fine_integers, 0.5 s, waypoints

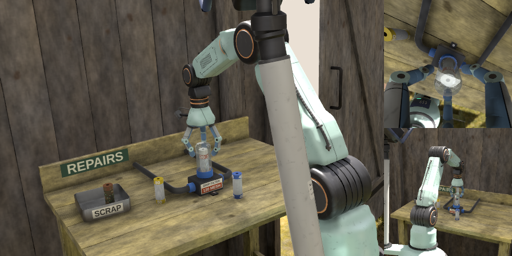R 482 -149 962, -1 0 -100, -36 -93 1, 62, tips 0 -39 146, 34 19 146, -34 19 146. Base. Camera -421 810 1426, 67 -68 -28, -72 -69 -7
48232,-14924,96155,30821,-5743,-126,6185,0,-3913,14629,3352,1925,14625,-3388,1931,14600,0,0,0

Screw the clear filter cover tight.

48228,-14922,96203,29363,11332,-159,6243,0,-3976,14624,3416,1918,14617,-3402,1932,14593,-5,-1,0
